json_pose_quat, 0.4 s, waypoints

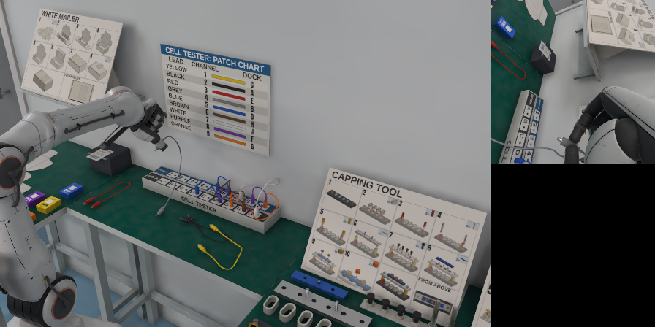R 635 -37 275, 47 -39 -80, 71 70 8, 0, tips 25 52 154, 26 78 157, 9 64 89, -14 61 79, -31 60 72. Base. Camera -620 -691 983, 83 26 -49, 29 -96 -1
{"arm": {"position": [0.635, -0.037, 0.275], "rotation": [0.307, 0.377, 0.869, -0.090], "gripper": 0.000, "thumb": [0.025, 0.052, 0.154], "index": [0.026, 0.078, 0.157], "middle": [0.009, 0.064, 0.089], "ring": [-0.014, 0.061, 0.079], "little": [-0.031, 0.060, 0.072]}, "base": [0.000, 0.000, 0.000]}

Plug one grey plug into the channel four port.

{"arm": {"position": [0.728, -0.081, 0.176], "rotation": [0.486, 0.345, 0.778, -0.199], "thumb": [0.026, 0.066, 0.148], "index": [0.028, 0.064, 0.149]}}
